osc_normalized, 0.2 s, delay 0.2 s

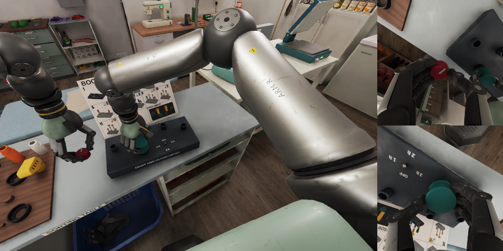R 544 42 978, 4 0 -100, -64 76 -2, 54, tips 0 -34 144, 23 29 146, 0 37 147, -23 30 146. L 501 213 1064, -18 1 -98, 64 -76 -12, 33, tips 0 24 145, 23 -18 146, 0 -26 147, -23 -18 145. Base. Camera 131 -25 1476, 64 -23 -73, -33 -94 0

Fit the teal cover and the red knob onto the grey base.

[0.004, 0.000, -0.065, 0.000, 0.000, 0.000, 0.38, 0.000, 0.000, 0.000, 0.000, 0.000, 0.000, 0.000, 0.000, 0.000, 0.000, 0.000, 0.000, 0.000, 0.000, 0.000, 0.000, 0.000, 0.000, 0.73, 0.000, 0.000, 0.000, 0.000, 0.000, 0.000, 0.000, 0.000, 0.000, 0.000, 0.000, 0.000, 0.000, 0.000, 0.000]
